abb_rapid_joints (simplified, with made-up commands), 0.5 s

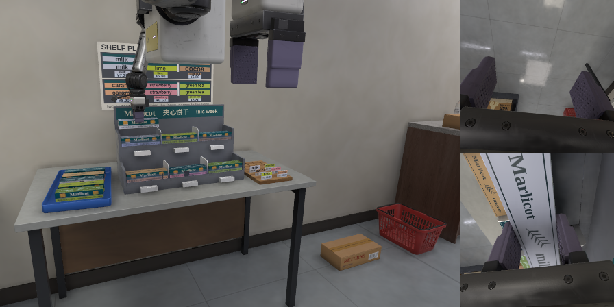R joints 34 108 -109 129 37 -28 -132, 80 -510 302, 0 0 -100, 4 -100 0, 45. L joints 91 33 91 124 90 88 23, 48 622 524, 0 0 -100, 0 -100 0, 94. Torso joints 627. Base. Camera 245 996 529, -37 -89 -25, -92 38 3
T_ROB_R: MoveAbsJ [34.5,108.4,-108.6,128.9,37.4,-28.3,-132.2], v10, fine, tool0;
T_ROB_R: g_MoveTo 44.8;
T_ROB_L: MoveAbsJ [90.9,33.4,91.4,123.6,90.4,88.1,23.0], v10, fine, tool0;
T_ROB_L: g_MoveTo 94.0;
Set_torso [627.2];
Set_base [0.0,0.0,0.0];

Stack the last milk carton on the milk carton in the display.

T_ROB_R: MoveAbsJ [34.8,107.3,-110.3,127.3,35.4,-27.3,-130.5], v20, fine, tool0;
T_ROB_R: g_MoveTo 38.8;
Set_base [-0.2,0.0,0.0];
